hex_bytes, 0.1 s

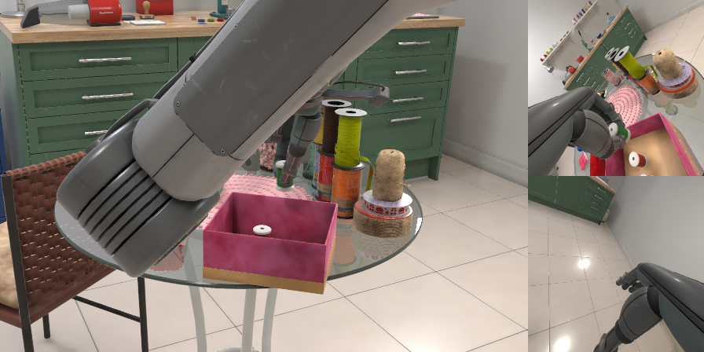R 1075 199 731, 0 100 0, 29 0 96, 114, tips 18 -13 147, 25 124 148, 5 125 149, -15 125 145, -33 123 122. L 44 317 887, -18 98 11, 2 11 -99, 8, tips 18 -40 148, 29 -66 149, 8 -67 149, -12 -51 67, -26 -49 61. Camera 452, 1 35 94, 100 -3 0

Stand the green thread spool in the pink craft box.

80180180080080080000080080080080080080080080080080080080080080080082588981D7E08047EEFFF800800800800800800800800800800800800800800800
